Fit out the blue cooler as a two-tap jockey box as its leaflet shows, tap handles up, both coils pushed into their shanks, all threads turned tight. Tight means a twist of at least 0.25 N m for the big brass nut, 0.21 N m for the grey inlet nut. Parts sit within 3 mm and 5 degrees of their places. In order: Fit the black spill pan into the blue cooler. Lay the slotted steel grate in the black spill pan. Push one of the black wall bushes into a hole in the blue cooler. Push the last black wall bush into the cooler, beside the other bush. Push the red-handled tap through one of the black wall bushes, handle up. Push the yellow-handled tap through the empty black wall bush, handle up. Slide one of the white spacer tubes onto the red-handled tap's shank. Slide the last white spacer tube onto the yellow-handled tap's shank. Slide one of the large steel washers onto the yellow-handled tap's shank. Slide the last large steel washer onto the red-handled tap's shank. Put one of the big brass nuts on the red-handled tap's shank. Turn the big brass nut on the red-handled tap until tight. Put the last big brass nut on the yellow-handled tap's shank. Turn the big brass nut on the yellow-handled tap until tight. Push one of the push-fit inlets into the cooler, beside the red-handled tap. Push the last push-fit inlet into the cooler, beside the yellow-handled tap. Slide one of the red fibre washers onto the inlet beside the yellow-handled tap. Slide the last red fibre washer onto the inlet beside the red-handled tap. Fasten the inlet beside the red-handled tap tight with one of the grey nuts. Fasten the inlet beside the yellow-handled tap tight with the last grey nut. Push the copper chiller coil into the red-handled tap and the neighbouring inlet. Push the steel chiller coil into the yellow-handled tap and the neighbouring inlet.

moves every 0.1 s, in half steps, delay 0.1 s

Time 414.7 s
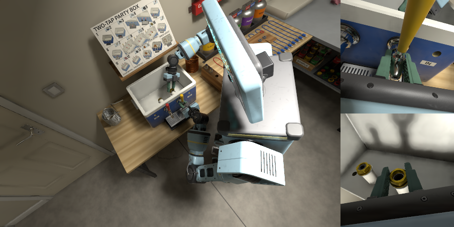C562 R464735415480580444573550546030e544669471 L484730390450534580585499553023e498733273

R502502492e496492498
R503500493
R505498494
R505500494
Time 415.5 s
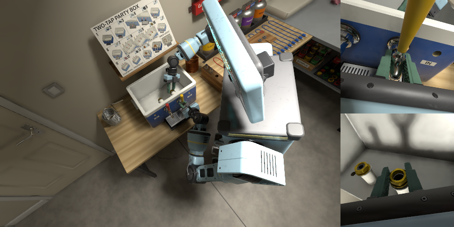C562 R464736413480580444573550546030e543668471 L484730390450534580585500553023e498733272

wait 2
R502500501508502486500
R503500503517502473500
R503500503523500464500
R504500502525500461500
R505500502526502457500
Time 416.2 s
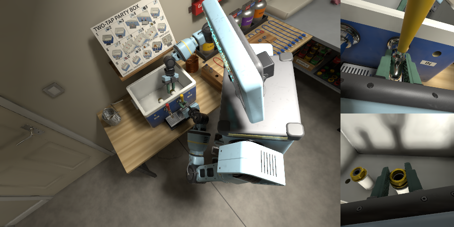C562 R465736414498589455581528551030e532665466 L484730390450534580584499554023e498733273

R505500502529502456500
R505498502530502454500e421480442
R504498502528502453500
R504496502527502455500
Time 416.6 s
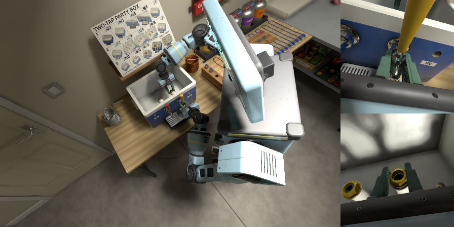C562 R466736415533592477583484553030e516661454 L484730390450534579584500554023e498732273

R504496500525502459500
R504496500524502462500
R503496499519502469500
R501496498510502483500
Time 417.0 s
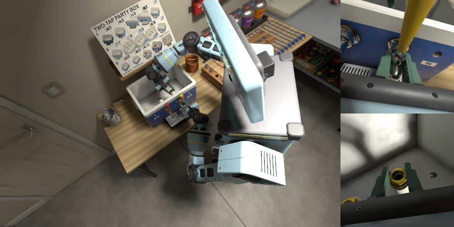C562 R467736416557582493574452547030e505663441 L484730390450534579584500554023e498733272

hold
R501498498499502497500
hold
hold
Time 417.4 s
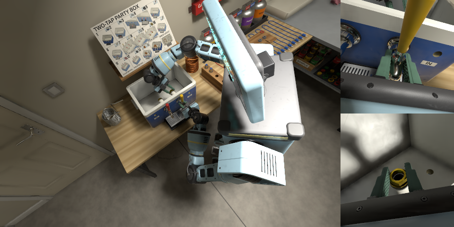C562 R467736416559580495573449546030e503664440 L484730390450534579584500554023e498733272

hold
R498498499
R497498501
R497498503
R500500500500500500500 L500500500500500500500
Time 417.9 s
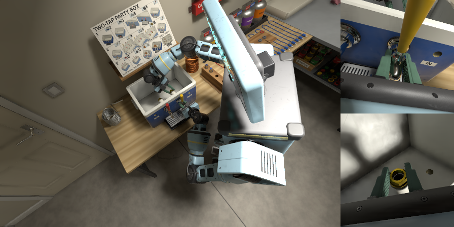C562 R467736416559580495573449546030e503664440 L484730390450534579584500554023e498732273

hold
hold
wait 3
R499498497498502499512
hold
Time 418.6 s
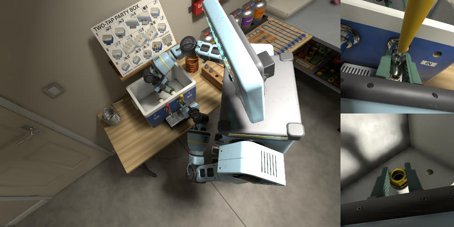C562 R467736416559580494573449546031e503664440 L484730390450534579584499554023e498732273

hold
R500500500
R500502500498500505500
R497506501494496528500
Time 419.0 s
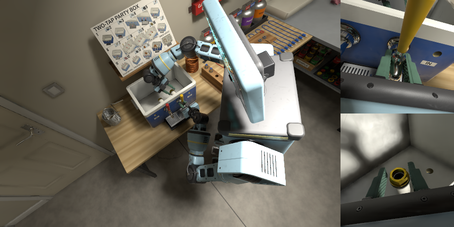C562 R467736415559580494573450546042e504664440 L484730390450534579584499554023e498732273

R495508502490492550500
R494508499484494568500
R491510496479496579500e604484596
R487506494478500582500e613496589
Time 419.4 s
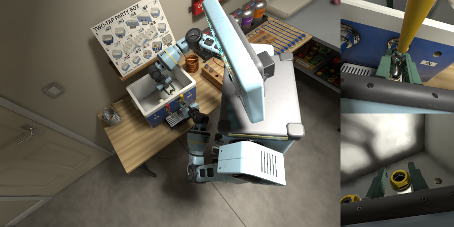C562 R466738415524596488584486552042e521659458 L484730390450534579584500554023e498732272

R485504493479504580500e614512574
R485502493481506575500e602522556
R487498494484508563460
R495500496490506537460
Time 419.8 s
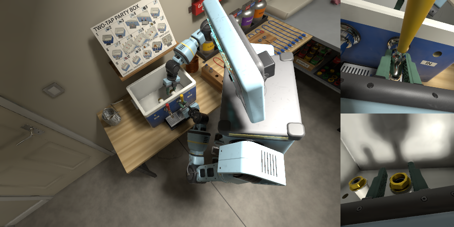C562 R463738414467591474578541548042e542663470 L484730390450534579584500554023e498732272

R499500497496502514460
R498500499
R500502500503500497500
R504504502514500478500
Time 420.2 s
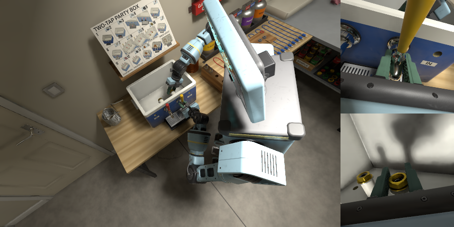C562 R463738413458587473574550545030e544664471 L484730390449534579584500554023e498732272

R506506505526500457500
R510506507537502444500
R512504508543502436500
R514500508544502432500e383474414
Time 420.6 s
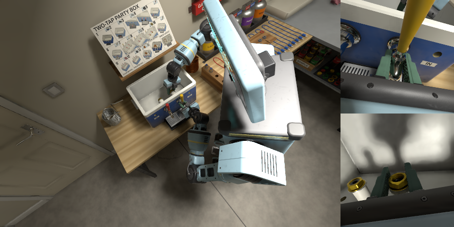C562 R465739415494600495585507553030e525658461 L484730390449534579584499555023e498733273

R514498508542500431500e390484404
R513494506539500439500
R511492505533500447500
R506494501520502470500
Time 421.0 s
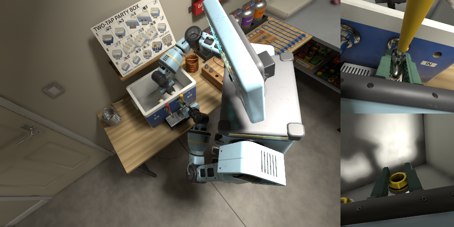C562 R467739416534592520578460549030e506658443 L484730390449534579584499554023e498733273

R503496499508500488512
hold
hold
hold
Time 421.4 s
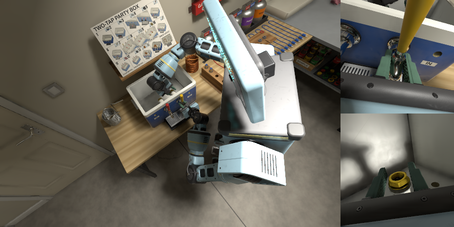C562 R468738416542587526573450546042e504658440 L484730390450534579584500554023e498732272

R498502499498502504500
R496504498486502520500
R493504497475500541500
R488504497465500557500
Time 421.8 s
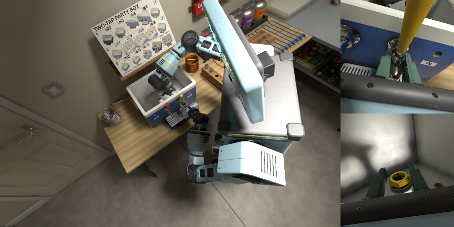C562 R467739416529594517580467550042e510657447 L484730390450534579584499554023e498732272

R485502493459500565500e598498593
R484500491456500568500e608510587
R484498491456500568500
R488496492461500561500
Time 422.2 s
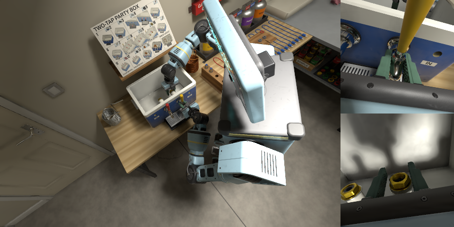C562 R464739414475595484581530550042e532659465 L484730390450534579584500554023e498732272

R492494494468500551460
R495496496481500533460
R498498499492500512466
hold
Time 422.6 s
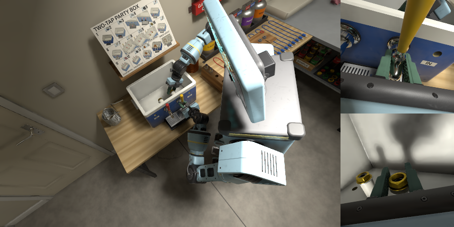C562 R463738413457586473574550545030e544664471 L484730390450534579584500554023e498732272

R498500499502500496500
R504502502512500479500
R506504505525500459500
R510506507536500441500
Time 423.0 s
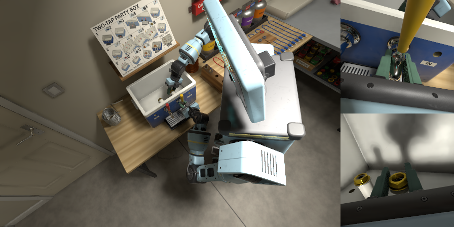C562 R464738414471594481580535549030e537661468 L484730390449534579584500554023e498733273

R512504508541502435500e387464431
R514500508544502432500e383470414
R514496508544502432500e390486404
R513494506539502439500e407502405
